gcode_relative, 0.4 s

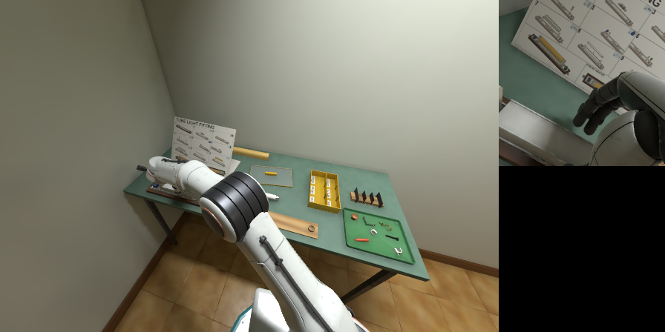R 536 619 83, 2 16 -99, 100 -9 0, 56, tips 22 28 177, 33 105 178, 9 105 178, -14 57 91, -31 56 82. Base. Camera 23 177 751, 73 15 -67, 20 -98 0

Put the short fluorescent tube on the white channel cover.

G91 G1 X21.9 Y-46.6 Z36.1 A2.9 B-6.6 C-2.5 S38.0
M100 (thumb) 0.2 2.9 0.0
M100 (index) 0.0 -5.4 0.1
M100 (middle) 0.0 -5.8 0.1
M100 (ring) 0.0 -1.1 -0.2
M100 (little) 0.8 -0.1 -0.2
